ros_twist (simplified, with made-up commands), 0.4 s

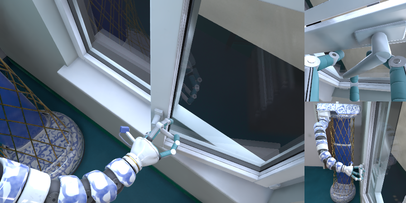R 820 409 1307, 2 97 -24, 70 16 70, 49, tips 0 -33 146, 29 17 146, -28 14 146. Camera 965 176 2102, -29 31 -91, 73 69 0

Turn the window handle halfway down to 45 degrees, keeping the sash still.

twist: {linear: {x: 0.021, y: -0.014, z: 0.013}, angular: {x: -0.01, y: 0.02, z: 0.00}}
gripper: {position: 0.064}
thumb: {thumb_x: 0.000, thumb_y: -0.014, thumb_z: 0.000}
index: {index_x: 0.012, index_y: 0.006, index_z: 0.000}
middle: {middle_x: -0.022, middle_y: 0.015, middle_z: 0.002}
